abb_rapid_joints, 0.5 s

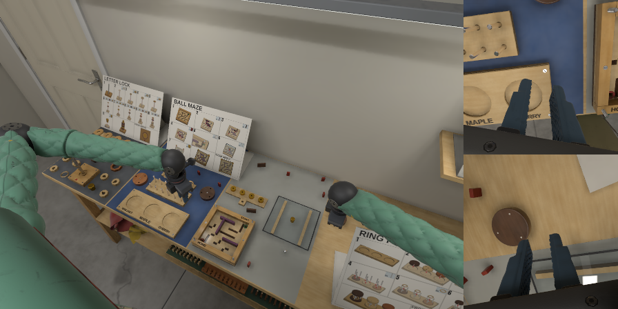R joints 94 54 -113 113 -111 71 -23, 741 -302 110, 21 -12 -97, -98 4 -22, 21. L joints 82 63 -99 131 76 -80 50, 563 262 127, 0 -1 -100, -34 -94 1, 22. Torso joints 777. Base. Camera 148 -209 989, 59 34 -73, 47 -88 -4
T_ROB_R: MoveAbsJ [94.2,54.2,-113.4,112.8,-111.0,70.7,-22.6], vmax, fine, tool0;
T_ROB_R: g_MoveTo 20.8;
T_ROB_L: MoveAbsJ [81.9,63.0,-98.8,130.7,76.2,-79.9,49.5], vmax, fine, tool0;
T_ROB_L: g_MoveTo 21.8;
Set_torso [776.8];
Set_base [0.0,0.0,0.0];

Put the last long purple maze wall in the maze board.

T_ROB_R: MoveAbsJ [92.6,51.5,-113.6,96.6,-114.2,70.3,-15.6], vmax, fine, tool0;
T_ROB_L: MoveAbsJ [84.0,70.1,-99.1,130.3,78.2,-79.7,34.2], vmax, fine, tool0;
Set_base [0.0,-0.1,0.0];
